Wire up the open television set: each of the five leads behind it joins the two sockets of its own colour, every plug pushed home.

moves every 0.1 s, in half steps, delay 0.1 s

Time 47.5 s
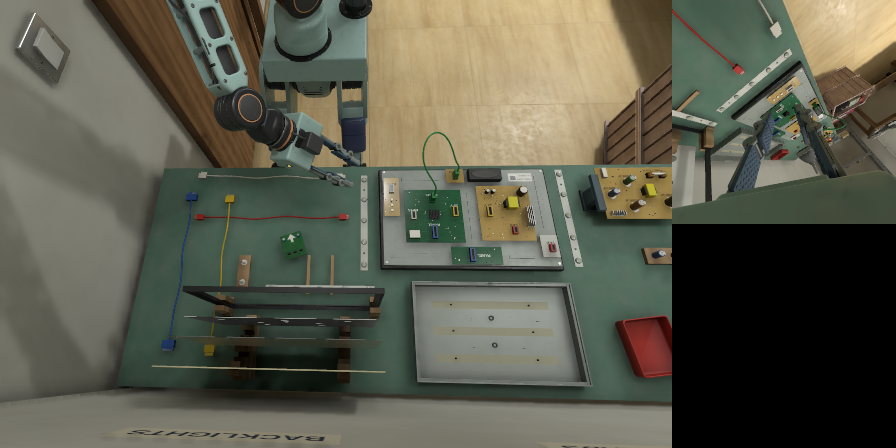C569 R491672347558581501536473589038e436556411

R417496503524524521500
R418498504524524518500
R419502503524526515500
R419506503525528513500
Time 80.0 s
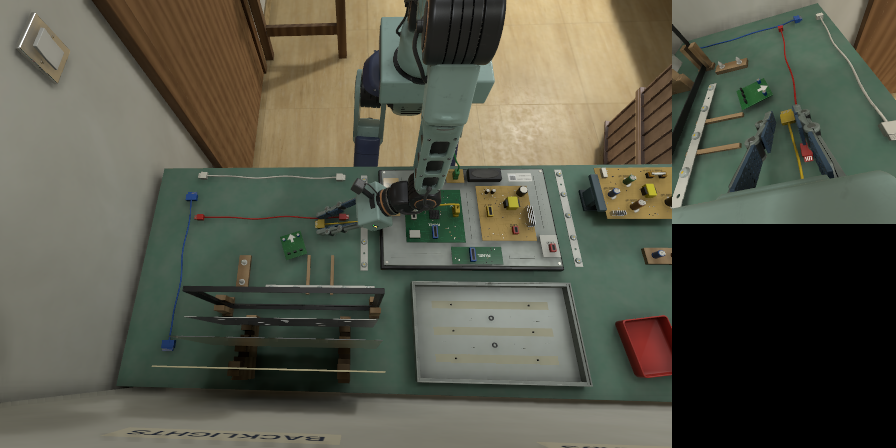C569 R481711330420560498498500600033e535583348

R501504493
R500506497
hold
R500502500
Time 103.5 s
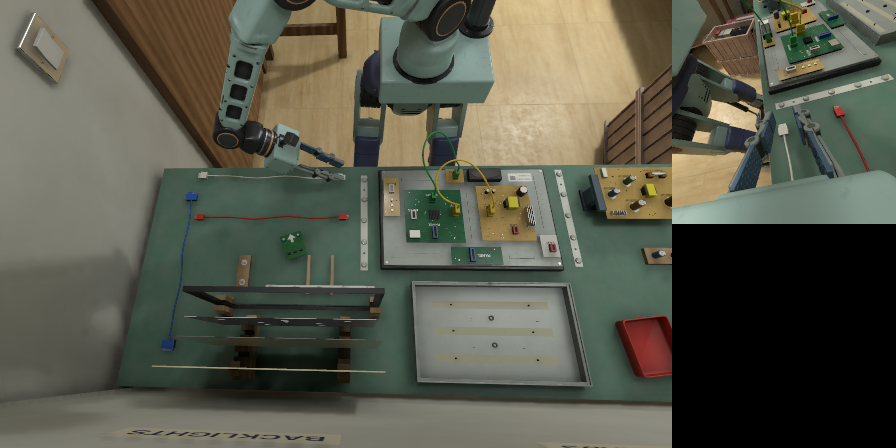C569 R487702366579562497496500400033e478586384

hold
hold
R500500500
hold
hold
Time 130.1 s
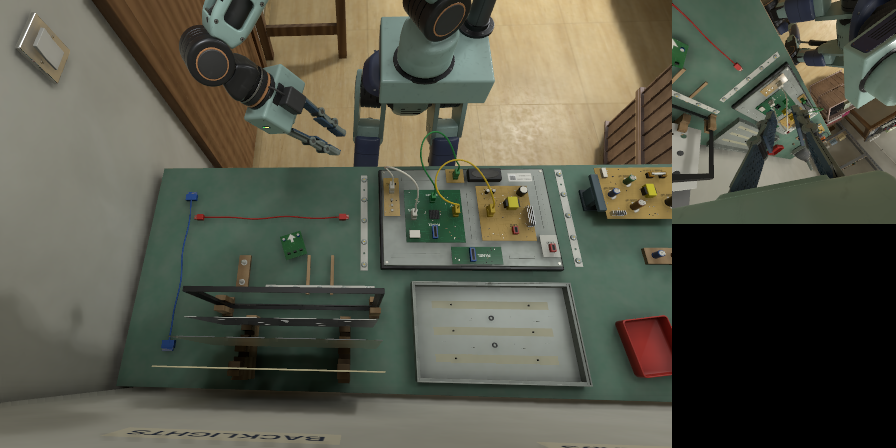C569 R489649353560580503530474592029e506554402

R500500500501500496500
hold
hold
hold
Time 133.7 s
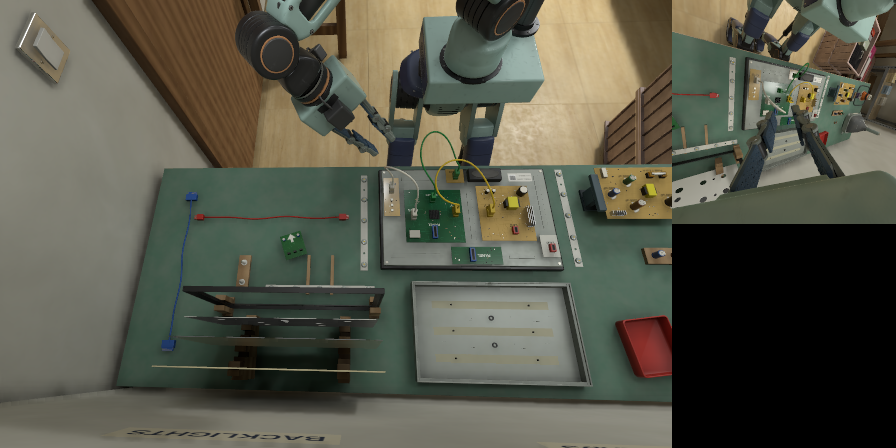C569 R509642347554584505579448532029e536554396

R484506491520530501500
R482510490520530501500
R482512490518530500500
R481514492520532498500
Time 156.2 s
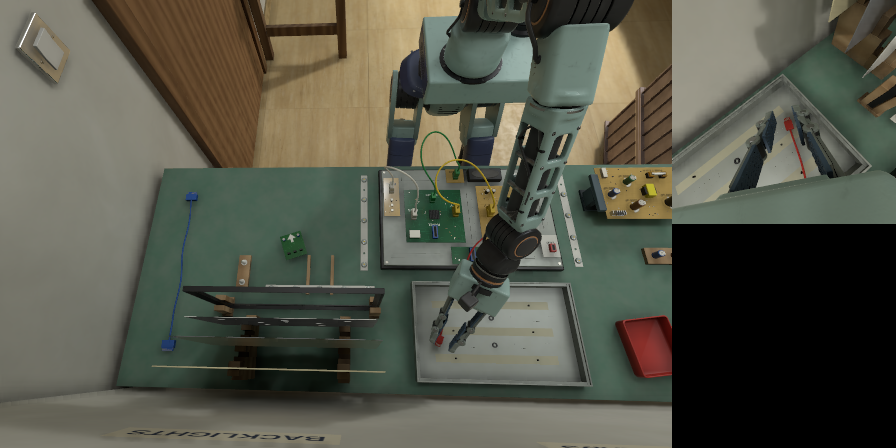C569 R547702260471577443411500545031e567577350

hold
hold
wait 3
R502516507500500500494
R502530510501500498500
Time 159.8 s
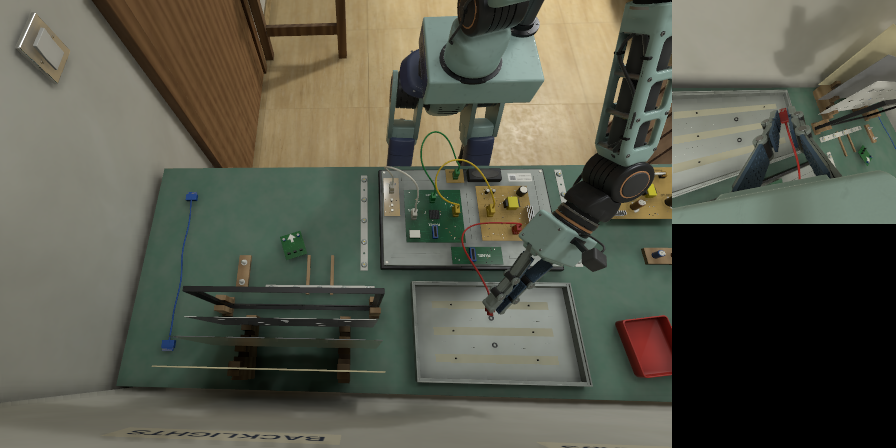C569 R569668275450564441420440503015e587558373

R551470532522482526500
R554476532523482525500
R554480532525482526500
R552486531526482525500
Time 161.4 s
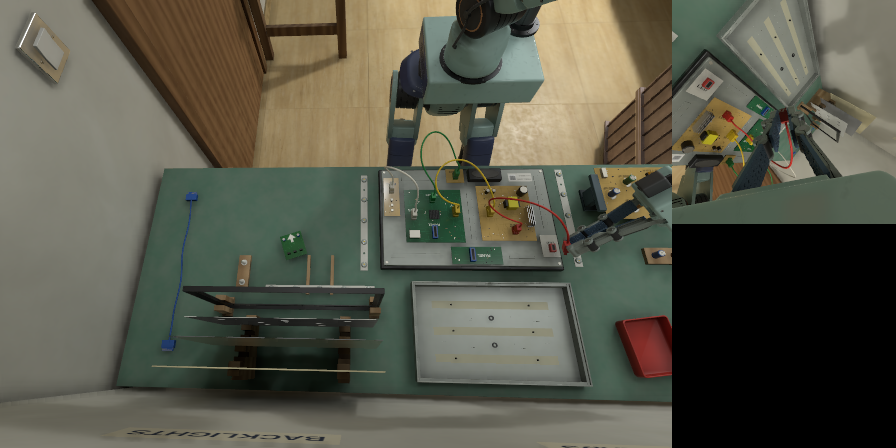C569 R611670302432568472480447418015e605569366

R532538521535490511500
R532542521536492510500
R529544519536492510500
R526548519538490508500
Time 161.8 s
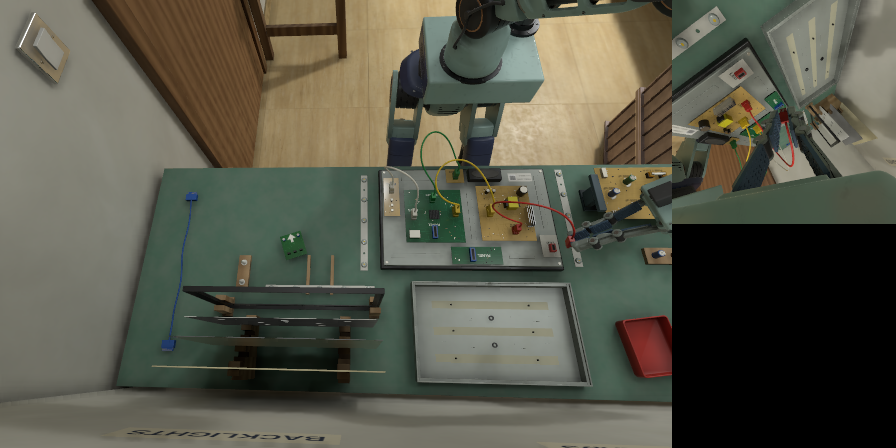C569 R618679307428568486489469405015e611580358

R526552516536490507500
R522554514535492506500
R517556511530494504500
R511554509521494502500
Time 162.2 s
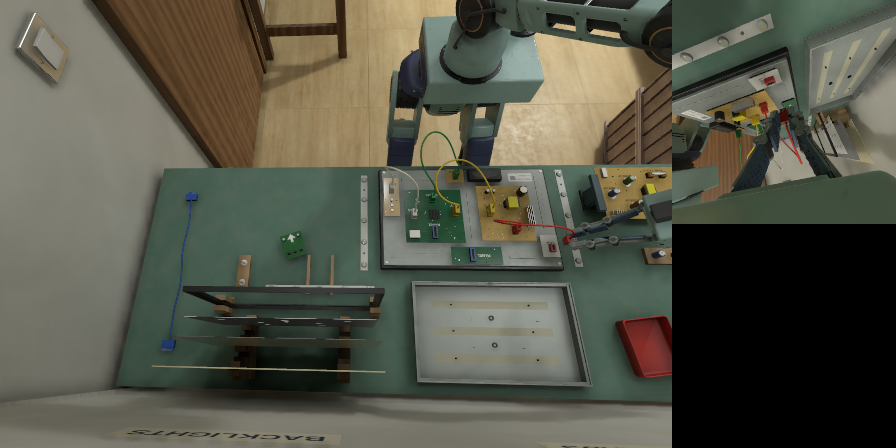C569 R622691310425566499496494400015e616594352

R506542505512496502500
R502526501
R500514500501500498500
R500508500
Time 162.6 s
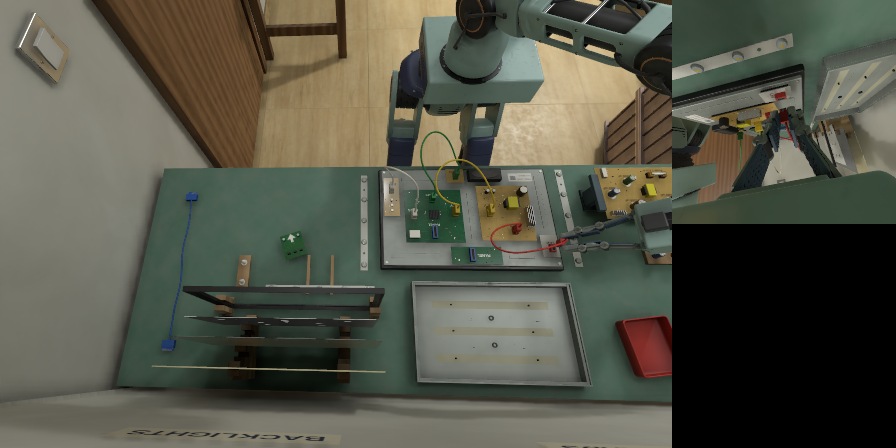C569 R623697310425566501498500400015e617600350

hold
hold
hold
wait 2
R501504498496504499500
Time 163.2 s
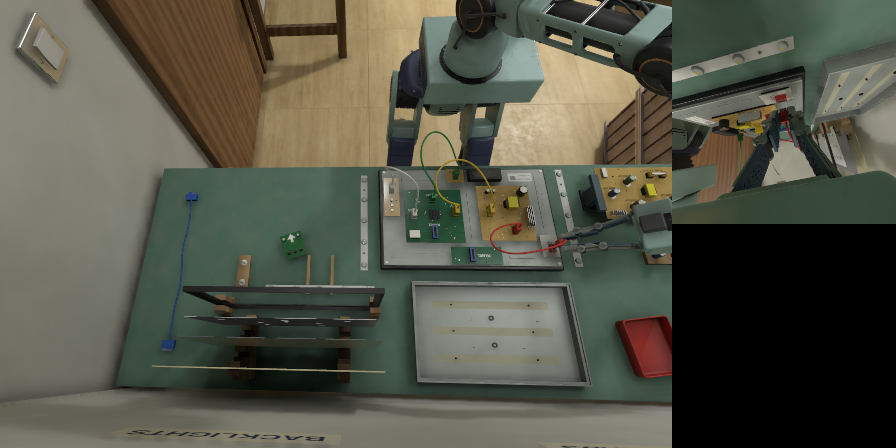C569 R623698310425566501498500400015e617600349

R501510498490508499500e509502505
R501514498488508498500
R501514498488508498500
R498512499
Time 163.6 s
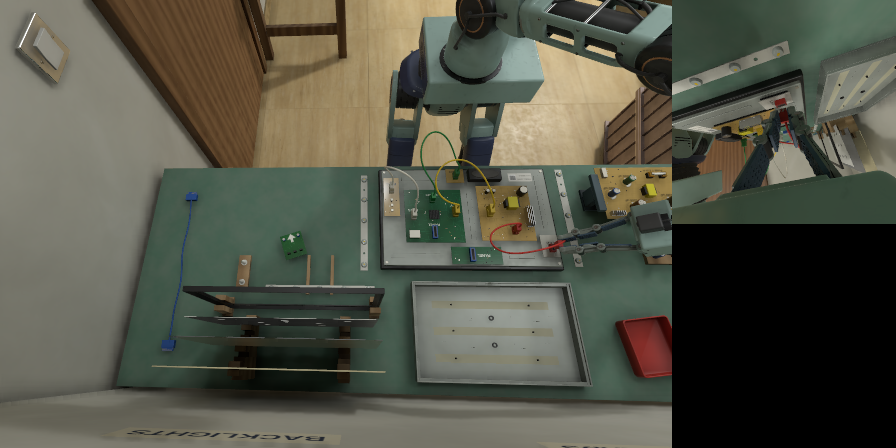C569 R623700310426567501492492401015e618600350

R500510500
R497506500
R493504502
R495504503
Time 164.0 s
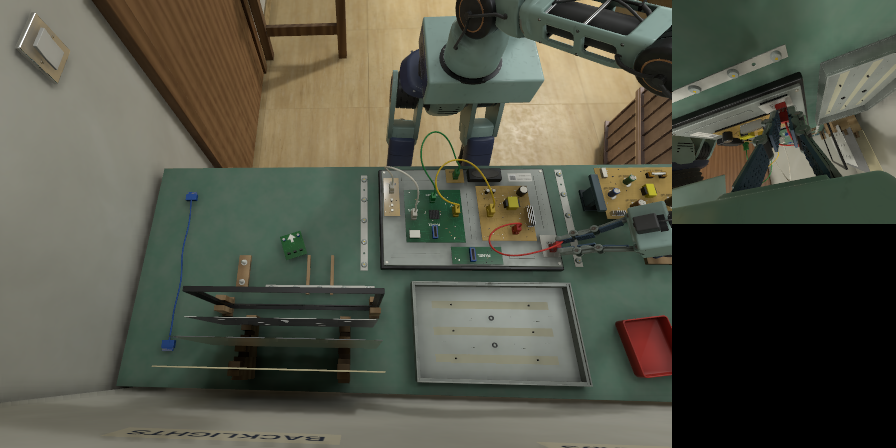C569 R623701310426567501492491401015e618601350

R500506506506500500500
R502510501511500499500
R498514496515500497500
R497516497511500496500
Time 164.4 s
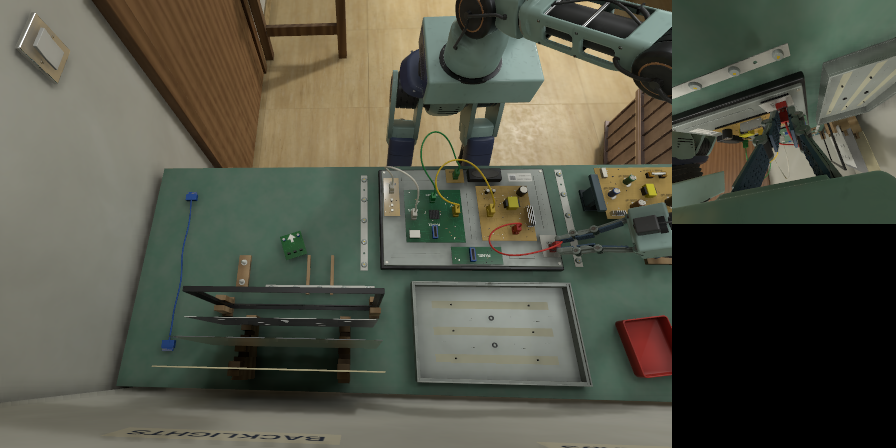C569 R623702310425566505491498400015e618603349

hold
hold
R498504499
R500494500
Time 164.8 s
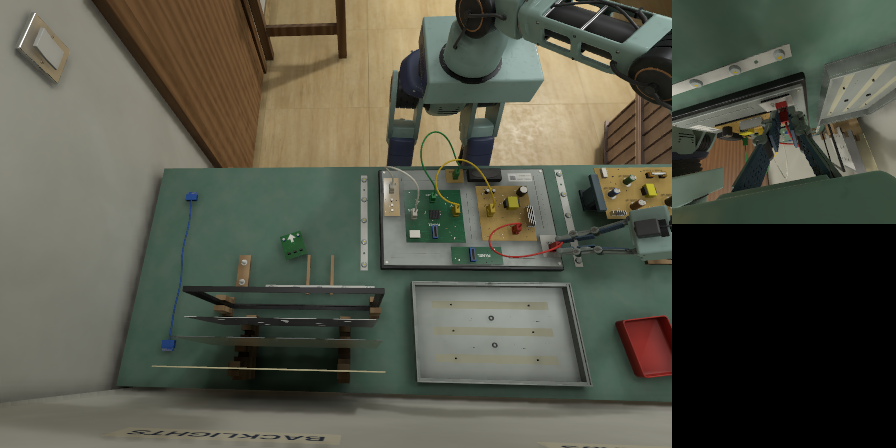C569 R623702310425566506492499400015e618604348

R500488500
R499486502
R500490500
R500494500
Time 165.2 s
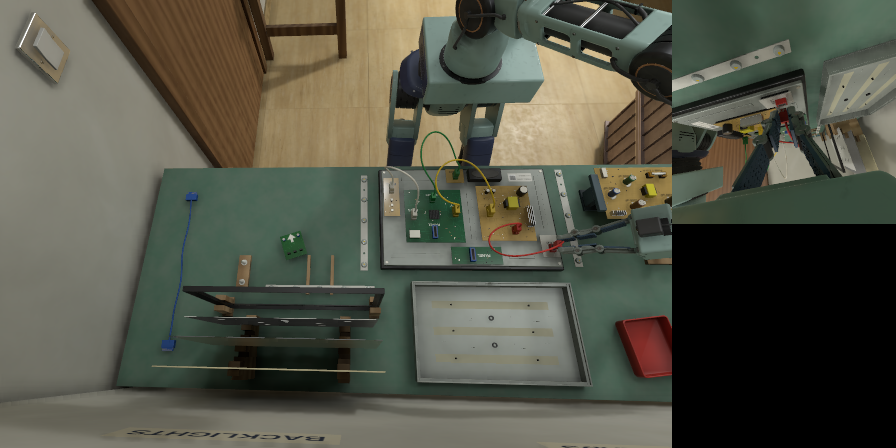C569 R623699310426567506492500400015e617601349

hold
hold
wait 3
R503506500492502501500
R503512500483502501500
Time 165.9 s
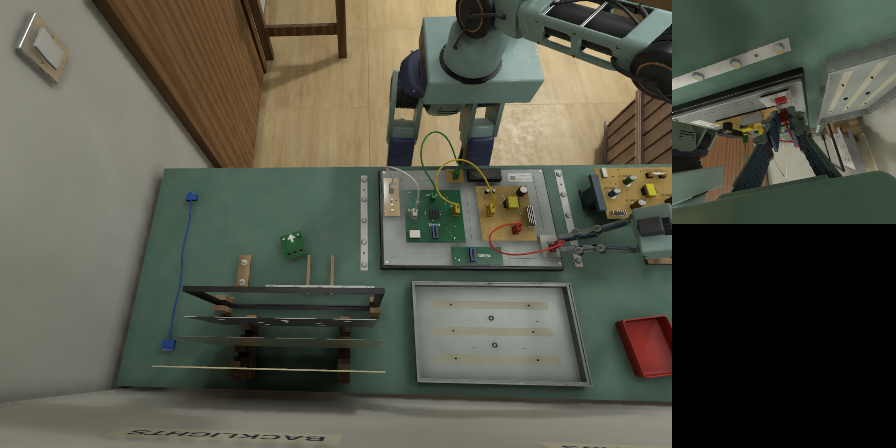C569 R623699310426567506492499400015e617601349

R502514501486500501500
R499510502
R497506500
R493504502501500498500
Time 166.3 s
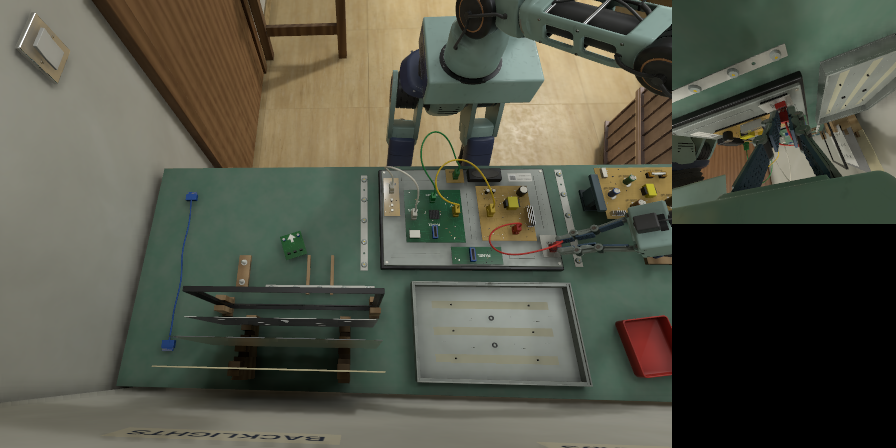C569 R623701310426567501491491401015e618601350

R496504505
R500506506506500500500
R502512501511500499500
R500514497515500497500
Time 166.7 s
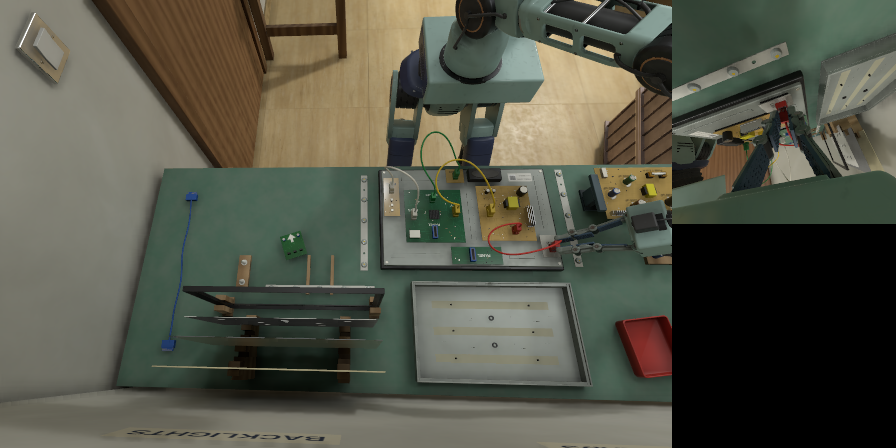C569 R623701310426567502491494401015e618602349

R498516496511500496500
R498516499504500495500
hold
hold
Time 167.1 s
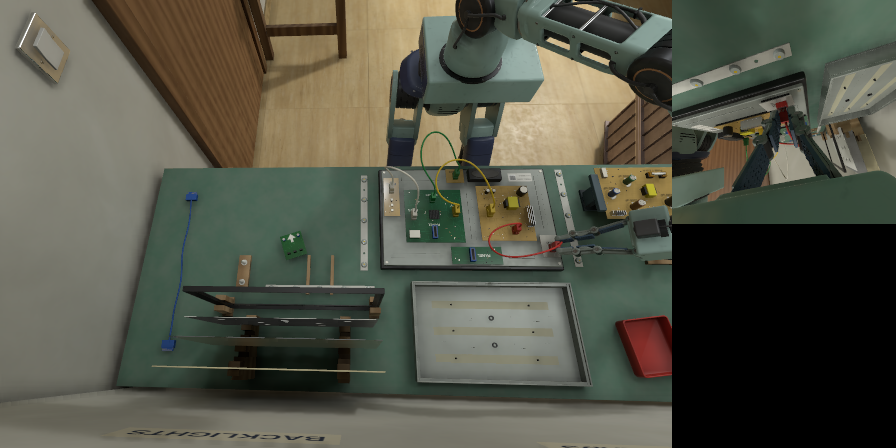C569 R622702310426567506491499400015e618603348

R498504499
R500494500
R500488500
R500486500
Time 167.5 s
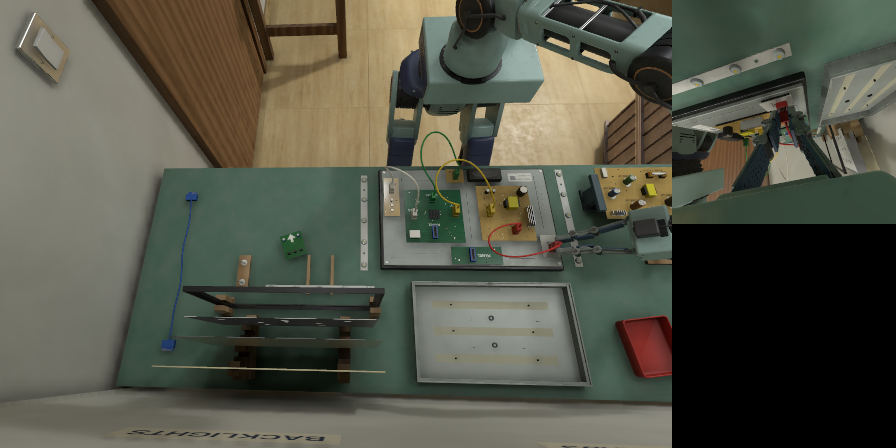C569 R622701310427568506491500400015e616601348

R500492500
R500496500
hold
hold
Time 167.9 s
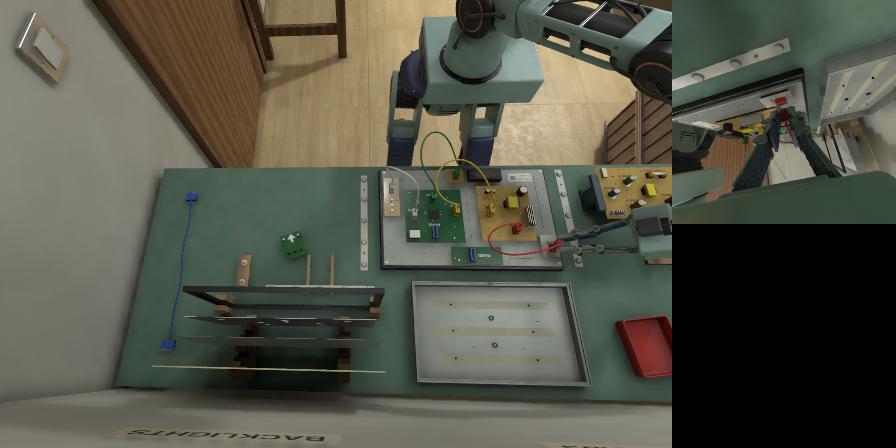C569 R622699310427568506491500400015e616601348

hold
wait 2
R502506501492500501500
R503512500483500501500
R503512500
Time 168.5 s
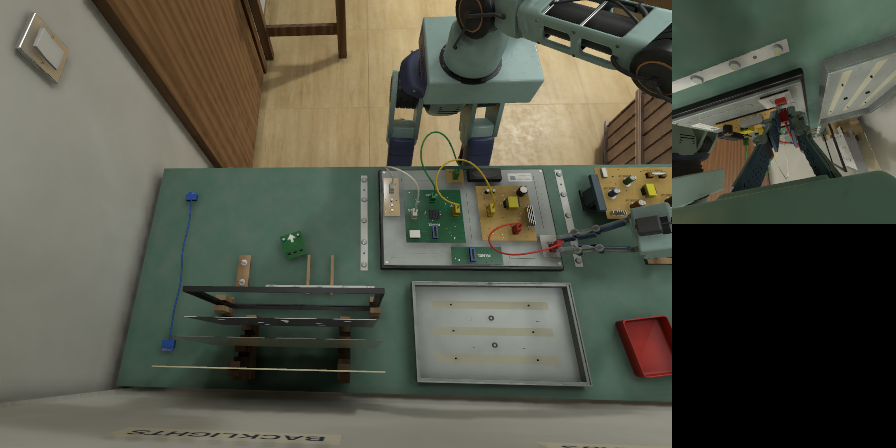C569 R623700310427568502491494401015e617600349

R500510500494500500500
R494508500
R492504501
R495504503504500498500
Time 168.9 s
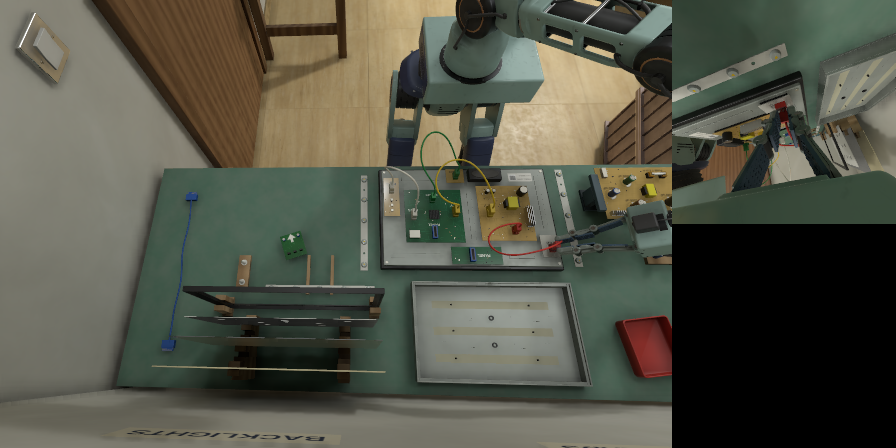C569 R622701310426568500491491401015e617600350

R499506504506500500500
R502510501510500498500
R500514497515500497500
R498516496
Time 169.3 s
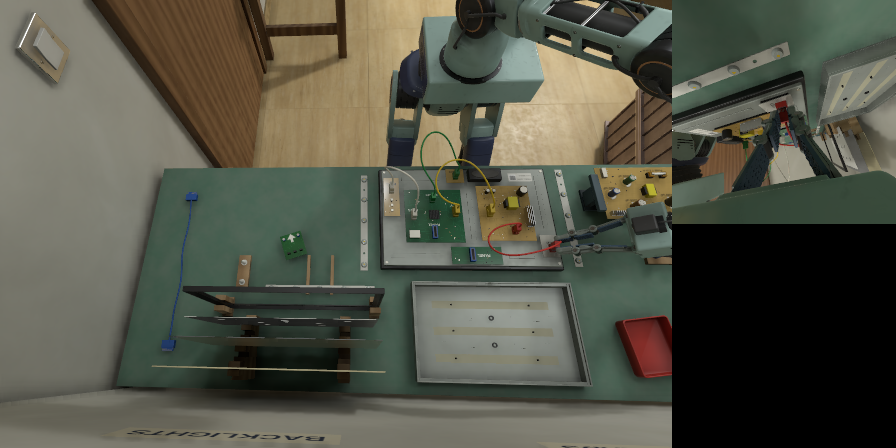C569 R622701310426567505491498400015e617602348

hold
hold
hold
R498504499
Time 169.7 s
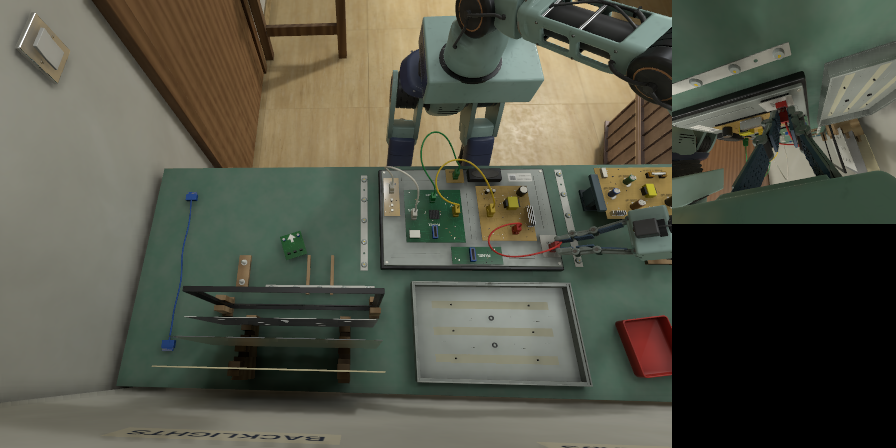C569 R622702310426567506491499400015e617603348

R498494499
R500488500
R500486500501500498500
R500492500
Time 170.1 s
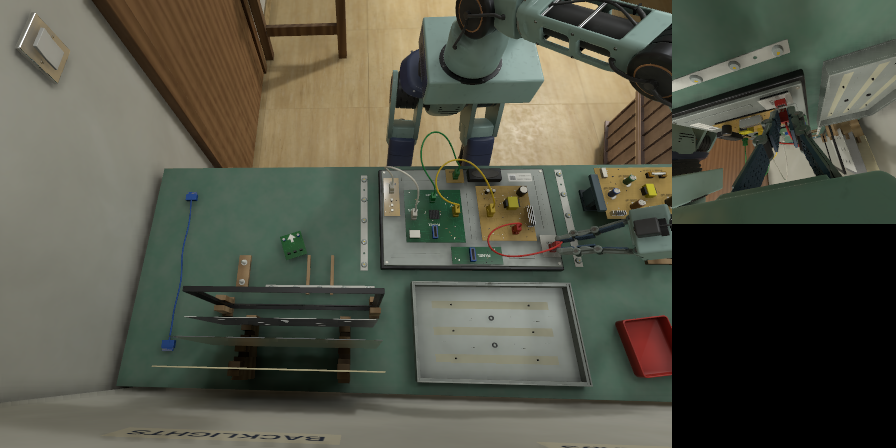C569 R622700310427569506492500400015e616601348

R500496500
hold
hold
hold
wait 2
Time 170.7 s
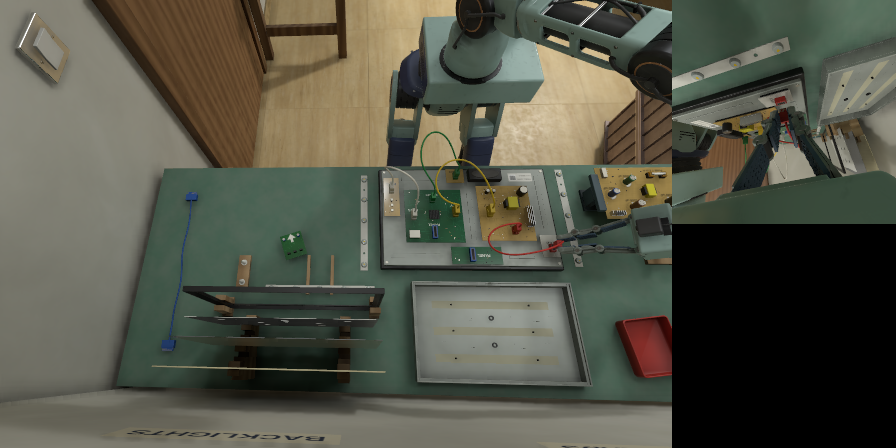C569 R622699310427568506491500400015e616600348

R504506501490500502500
R509512502483500501500
R509512502486500501500
R503510500
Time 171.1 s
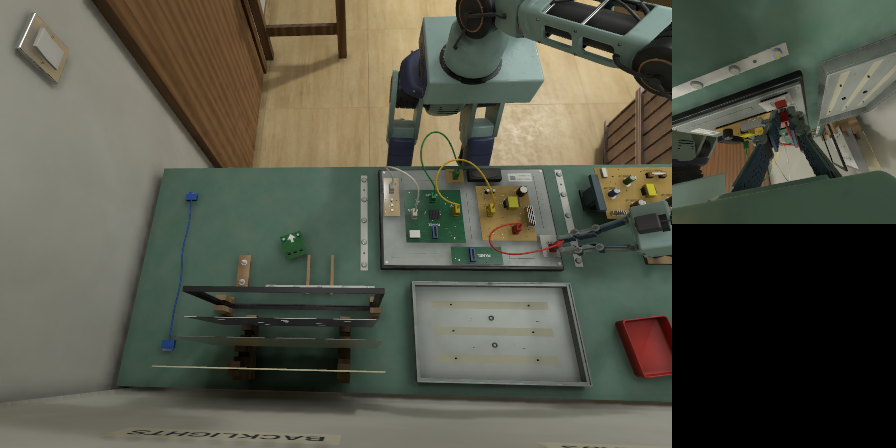C569 R624701310427568501491492401015e618600350

R496508499500500500500
R492504501
R495504503503500500500
R499506504506500500500
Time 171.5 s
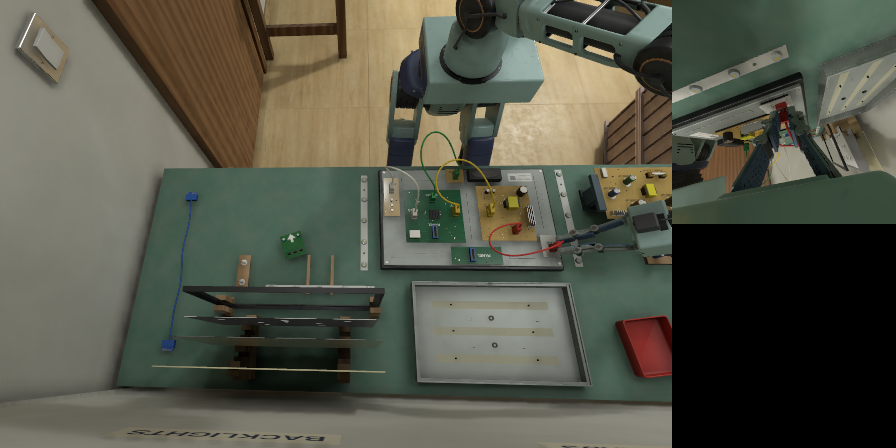C569 R623702310427568500492492401015e617600349

R499510502511500499500
R497512497515500497500
R495512496
R497512497504500498500
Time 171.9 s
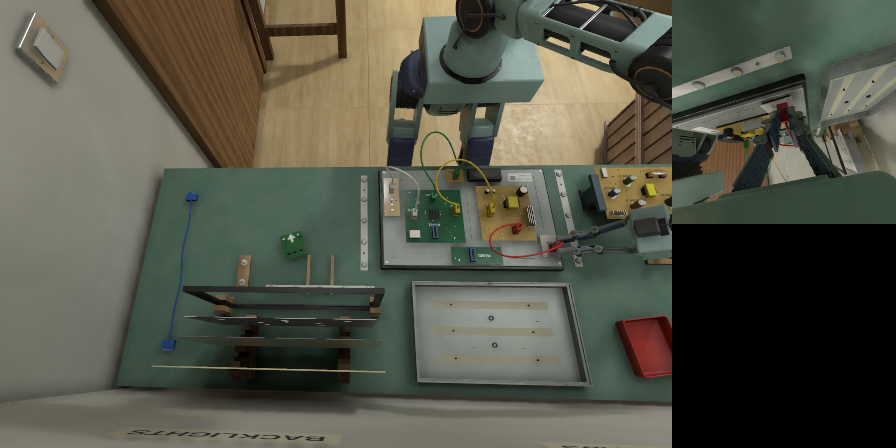C569 R623702310427568506491499400015e617603348

hold
hold
R494518500
R494524500
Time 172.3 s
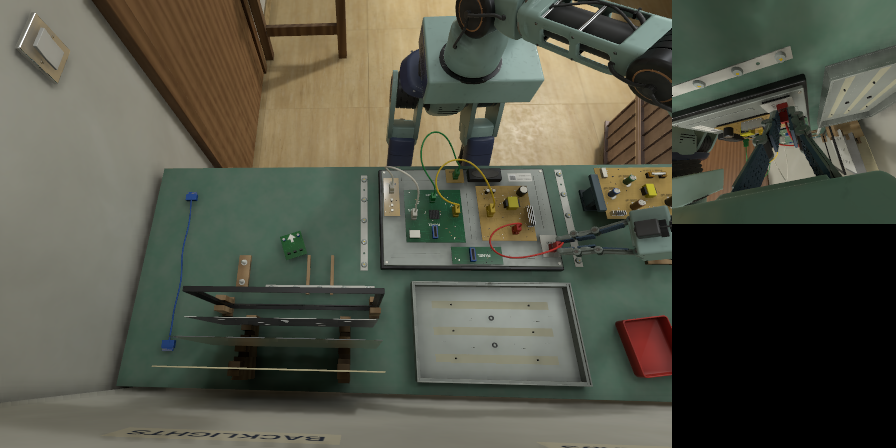C569 R623702310427568506492500400015e617604348

R493528499
R493532499
hold
hold
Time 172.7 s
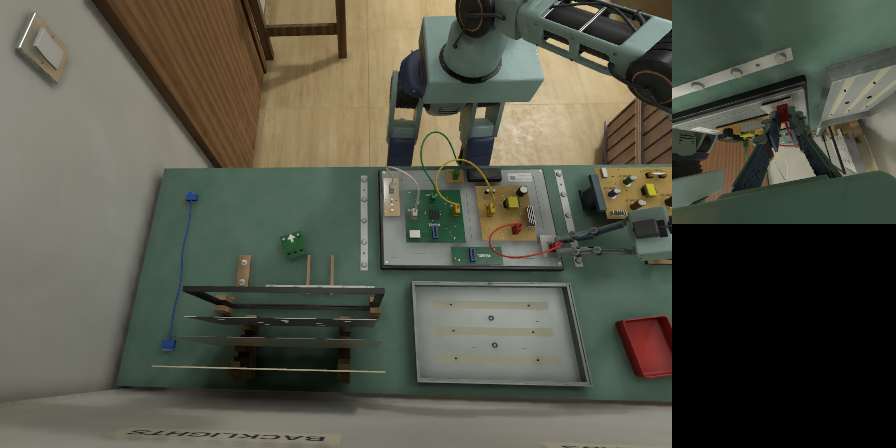C569 R623704310426567506492500400015e618605348

hold
hold
R497508500
R500498500
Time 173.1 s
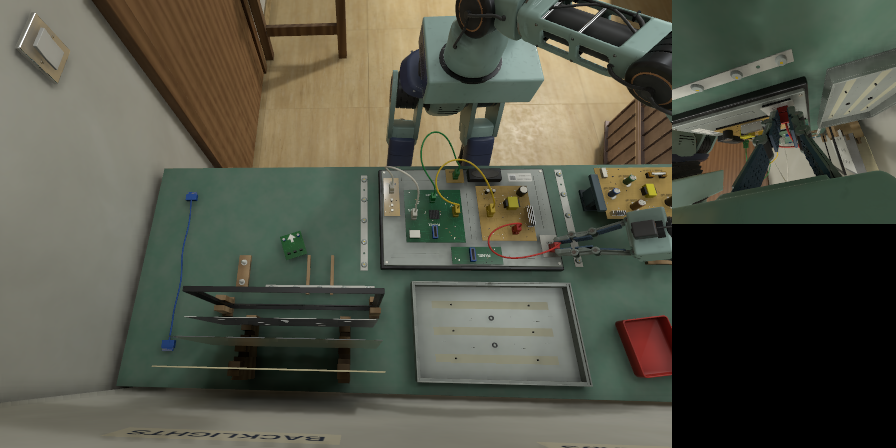C569 R623704310426567506492499400015e618605348

R500496500
R500494500
hold
hold
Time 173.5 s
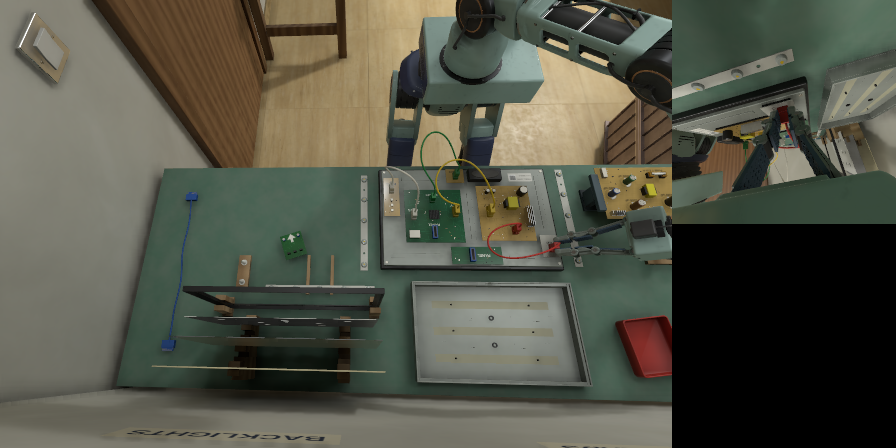C569 R623703310427569506492500400015e616603348

R500494500500502500514
hold
hold
hold
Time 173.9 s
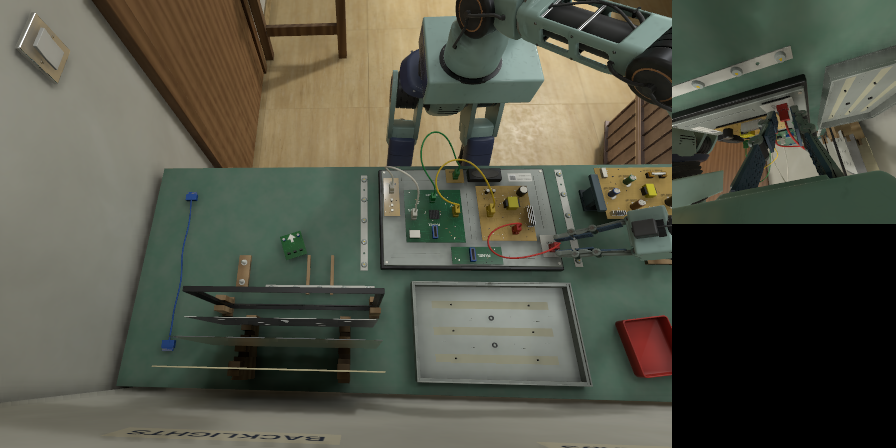C569 R623702310428569506491500400029e616603348

R507496498
R518480497
R534464497
R547450497
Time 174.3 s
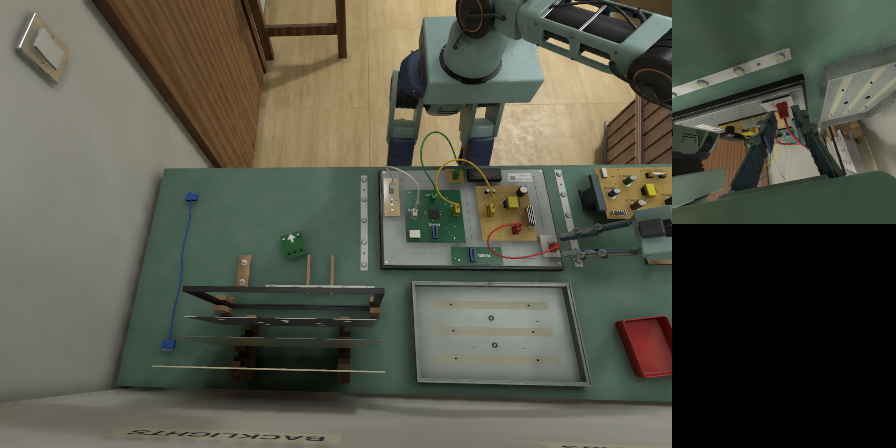C569 R627698309428569506491500400029e618603349

R559436495498498493500e519480521
R565428494499498483500e506462524
R564422496497498476500
R561420496496498471500
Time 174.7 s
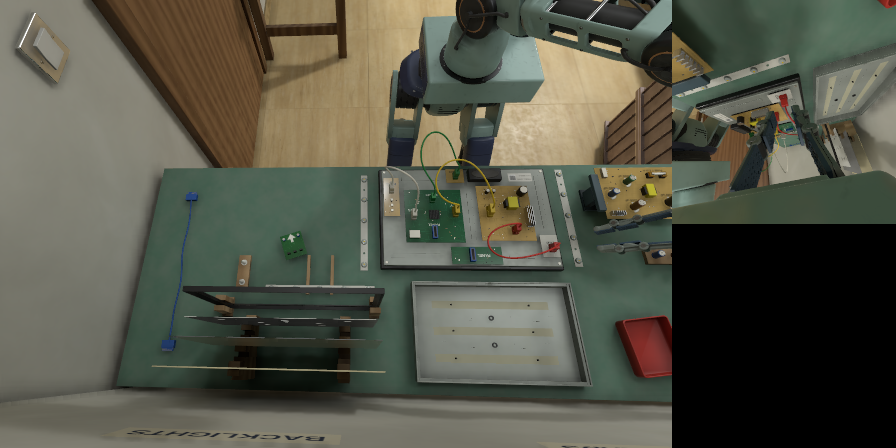C569 R640683309435576504493499400029e619596353

R549428497495498472500
R533450499495498478500
R518472500499500486500
R508484499500500494500
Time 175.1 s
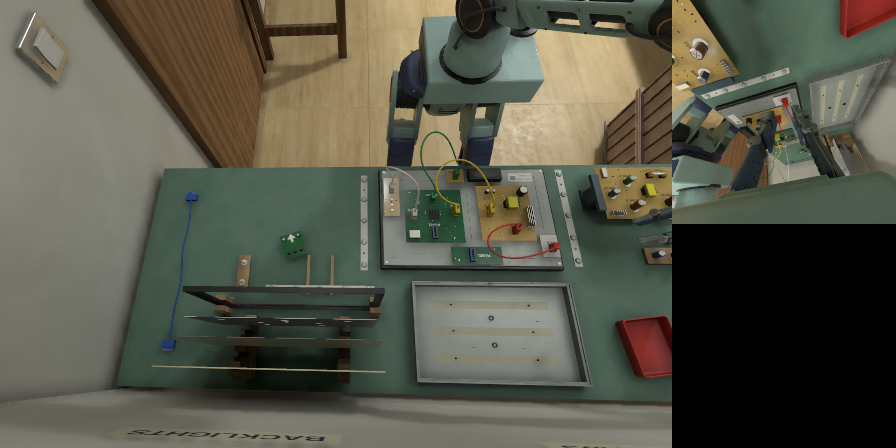C569 R648671308449586501494498400029e615586356

R504492498
hold
hold
hold
hold
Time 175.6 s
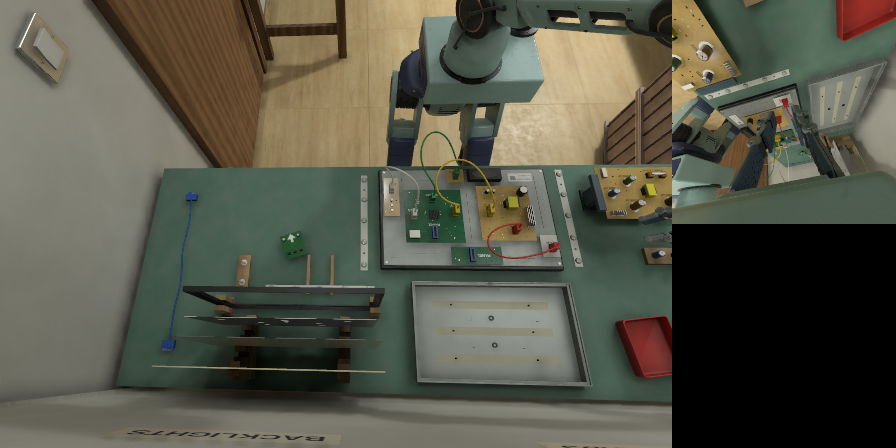C569 R648670308450586501494497400029e615586356

R485476503500498497515
R468452507500498494500
R448436509498498493500
R436438511498496496500
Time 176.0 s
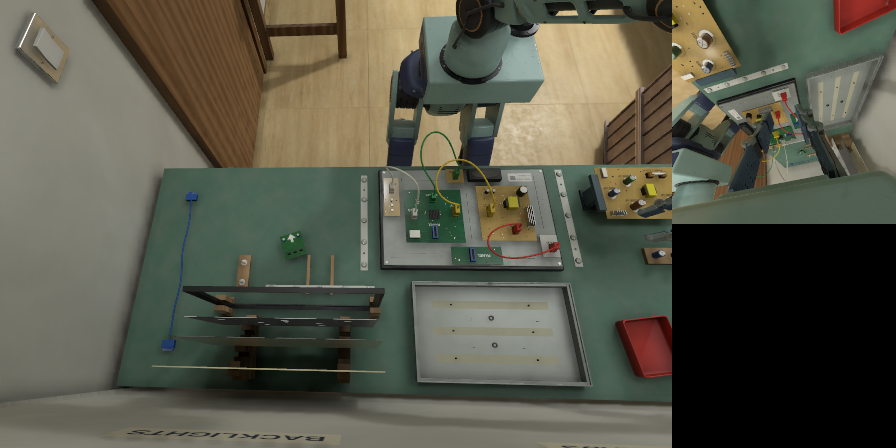C569 R642662309452588499495497400044e607576359

R424444512
R417452514
R412462515500500503500
R409470515499500504500
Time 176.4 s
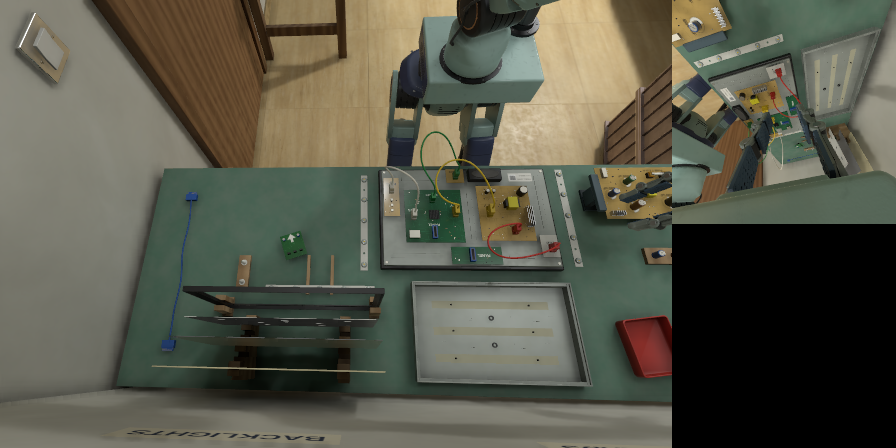C569 R624651312453588498497496400044e593563368

R408478516500502506500
R406486515500504506500
R408494516502504504500
R413498516503504503500
